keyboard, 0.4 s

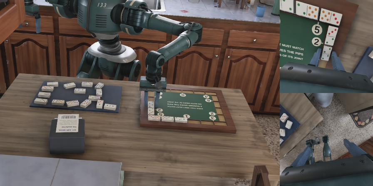R -505 584 1593, 0 100 0, -88 0 48, 110. L 103 766 1246, 1 100 -1, -100 1 2, 35. Base. Camera 1647, 3 50 87, 100 -7 0

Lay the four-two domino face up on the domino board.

L> a16 r26 w10 e1
